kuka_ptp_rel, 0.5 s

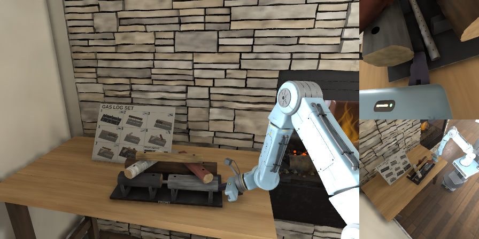R joints 49 50 7 123 99 65 -13, 524 -240 30, 86 24 -44, 27 -96 0, 0. Torso joints 488. Base. Camera 189 520 615, 52 -78 -33, -83 -55 -2

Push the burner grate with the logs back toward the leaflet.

PTP_REL {A1 -1.39, A2 1.31, A3 0.18, A4 -5.57, A5 -2.81, A6 -2.34, A7 5.62}
GRIP(0.6)
SET_base({forward 0.2, left 0.1, turn_left 0.05})
